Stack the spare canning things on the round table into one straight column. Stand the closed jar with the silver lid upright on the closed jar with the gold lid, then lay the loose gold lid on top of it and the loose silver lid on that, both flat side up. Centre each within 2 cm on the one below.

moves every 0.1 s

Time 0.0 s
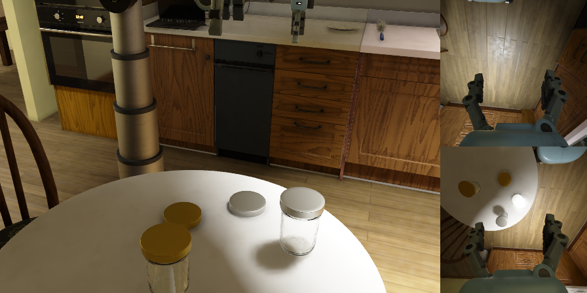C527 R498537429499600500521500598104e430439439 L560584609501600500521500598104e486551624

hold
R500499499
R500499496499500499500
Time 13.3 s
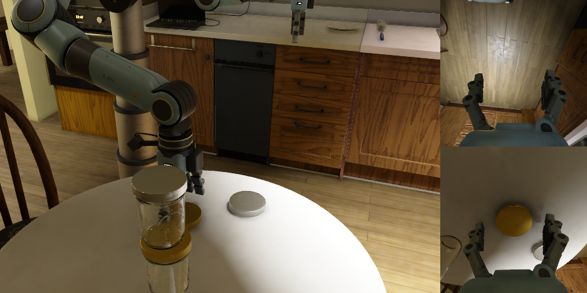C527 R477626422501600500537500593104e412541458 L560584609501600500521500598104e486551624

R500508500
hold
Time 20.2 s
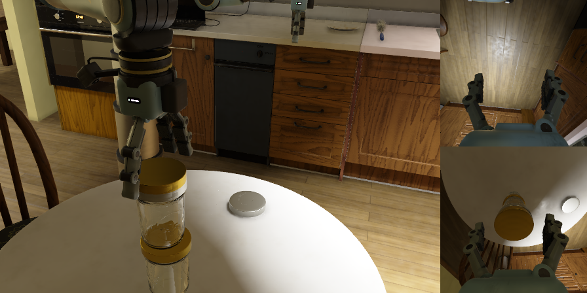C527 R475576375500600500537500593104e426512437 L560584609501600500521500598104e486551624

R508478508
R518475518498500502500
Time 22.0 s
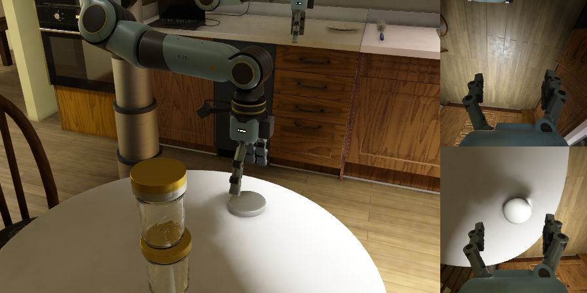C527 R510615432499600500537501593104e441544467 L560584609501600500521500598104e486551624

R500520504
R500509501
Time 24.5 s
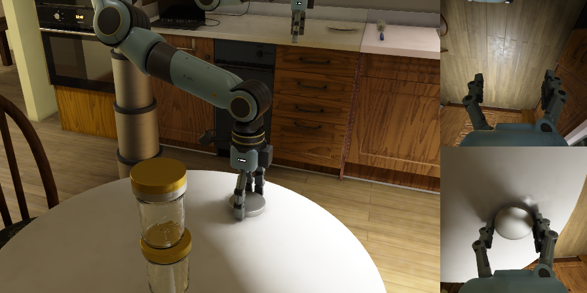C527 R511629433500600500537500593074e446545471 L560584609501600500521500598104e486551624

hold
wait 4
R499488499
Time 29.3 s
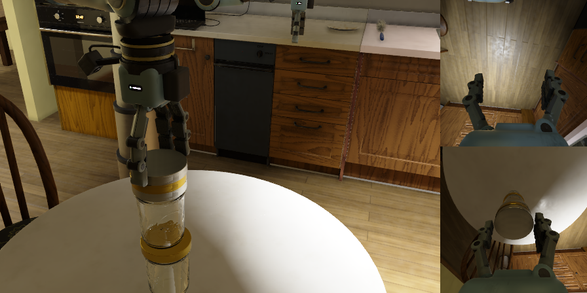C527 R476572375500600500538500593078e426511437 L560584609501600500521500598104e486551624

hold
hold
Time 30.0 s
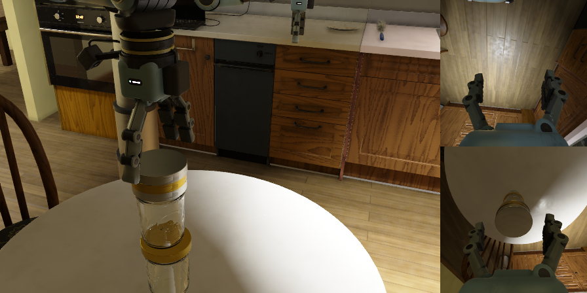C527 R476569375500600500538500593104e425511436 L560584609501600500521500598104e486551624

R499460500
R499455500
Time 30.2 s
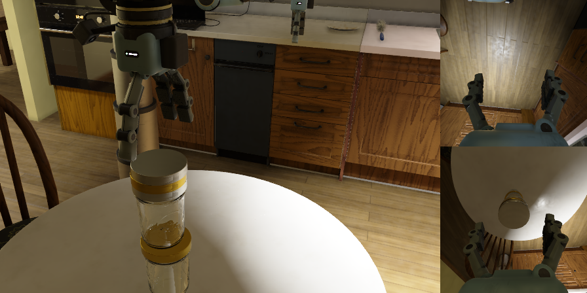C527 R476559375500600500538500593104e423507435 L560584609501600500521500598104e486551624

R499461501
R499474501
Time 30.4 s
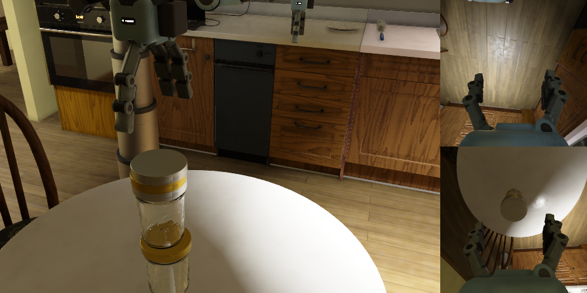C527 R476553375500600499538501593104e422503433 L560584609501600500521500598104e486551624

R499487501
hold
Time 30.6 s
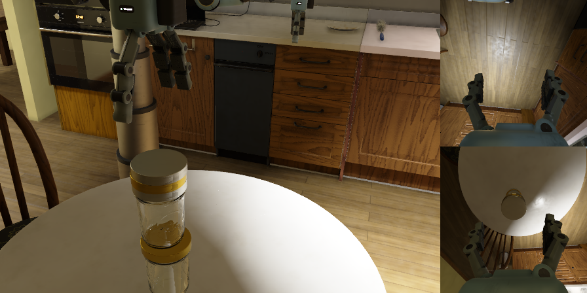C527 R476550375500600500538500593104e422502433 L560584609501600500521500598104e486551624

hold
R500500500
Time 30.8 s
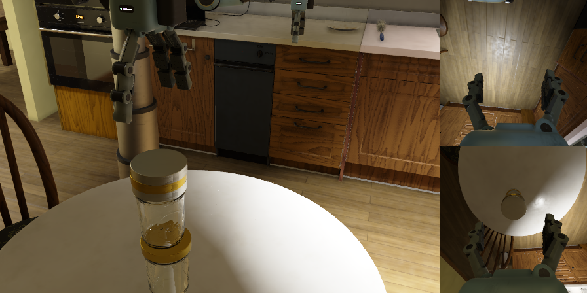C527 R476550375500600500538500593104e422502433 L560584609501600500521500598104e486551624

hold
hold
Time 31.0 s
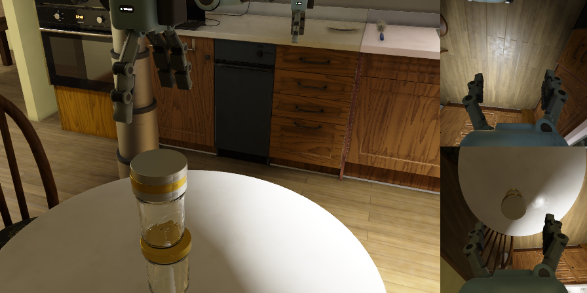C527 R476550375500600500538500593104e422502433 L560584609501600500521500598104e486551624

hold
hold
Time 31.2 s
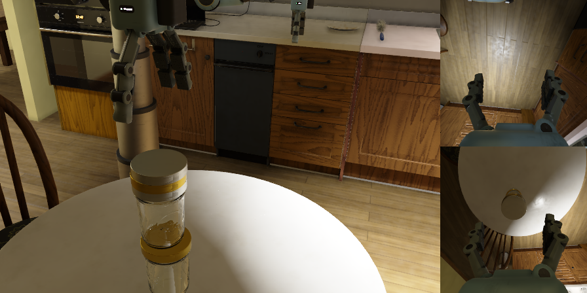C527 R476550375500600500538500593104e422502433 L560584609501600500521500598104e486551624

hold
hold
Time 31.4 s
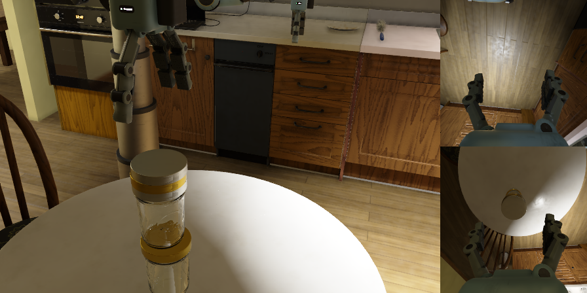C527 R476550375500600500538500593104e422502433 L560584609501600500521500598104e486551624

hold
hold
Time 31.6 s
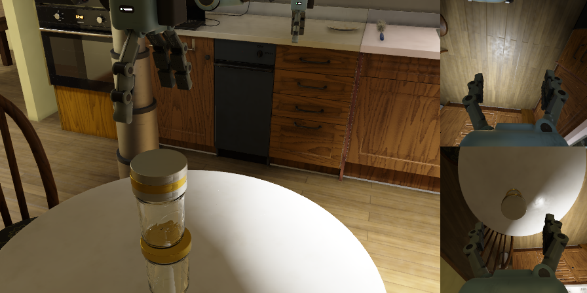C527 R476550375500600500538500593104e422502433 L560584609501600500521500598104e486551624

done
